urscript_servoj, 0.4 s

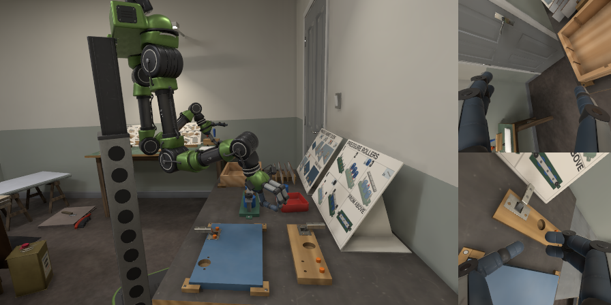R joints 63 -3 112 14 -101 20, 316 -626 103, 31 -63 -71, -4 -75 66, 30, tips 0 -24 129, 12 23 131, -12 23 131. L joints 0 -8 137 11 -108 16, 512 205 245, 86 1 -51, -49 -28 -83, 126, tips 0 75 145, 12 -74 147, -12 -74 147. Torso joints 686. Base. Camera -157 -1220 443, 44 88 -20, 89 -46 -5
servoj([1.0970, -0.0493, 1.9514, 0.2419, -1.7705, 0.3569]) # right
rq_move(194) # right
set_thumb([0.000, -0.024, 0.129]) # right
set_index([0.012, 0.023, 0.131]) # right
set_middle([-0.012, 0.023, 0.131]) # right
servoj([0.0085, -0.1457, 2.3961, 0.1838, -1.8867, 0.2716]) # left
rq_move(0) # left
set_thumb([0.000, 0.075, 0.145]) # left
set_index([0.012, -0.074, 0.147]) # left
set_middle([-0.012, -0.074, 0.147]) # left
set_torso([0.686])
set_base([0.000, 0.000, 0.0000])

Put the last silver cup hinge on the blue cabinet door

servoj([1.0582, 0.2825, 1.5835, 0.5088, -1.9349, 0.9342]) # right
set_thumb([0.000, -0.025, 0.129]) # right
servoj([0.0081, -0.1466, 2.3969, 0.1833, -1.8861, 0.2719]) # left
set_base([0.000, 0.000, 0.0005])
